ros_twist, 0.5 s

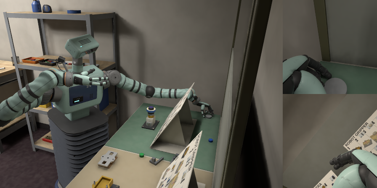R 492 -91 1292, -10 99 4, 97 10 -23, 81, tips 13 -10 103, 18 89 104, 3 90 105. L 580 683 862, 59 -25 -77, -39 -92 0, 34, tips 13 -7 105, 13 -71 105, 5 -37 62. Base. Camera 1325 -565 1589, -70 60 -38, 65 76 0

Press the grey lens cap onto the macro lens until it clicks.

right_twist: {linear: {x: -0.001, y: -0.001, z: 0.000}, angular: {x: 0.00, y: 0.00, z: 0.00}}
right_gripper: {position: 0.081}
right_thumb: {thumb_x: 0.000, thumb_y: 0.000, thumb_z: 0.000}
right_index: {index_x: 0.000, index_y: 0.000, index_z: 0.000}
right_middle: {middle_x: 0.000, middle_y: 0.000, middle_z: 0.000}
left_twist: {linear: {x: 0.001, y: -0.001, z: -0.001}, angular: {x: 0.00, y: 0.00, z: 0.00}}
left_gripper: {position: 0.025}
left_thumb: {thumb_x: 0.000, thumb_y: -0.012, thumb_z: 0.000}
left_index: {index_x: 0.000, index_y: 0.013, index_z: 0.000}
left_middle: {middle_x: 0.000, middle_y: 0.000, middle_z: 0.000}
cmd_vel: {linear: {x: 0.000, y: 0.000}, angular: {z: 0.000}}
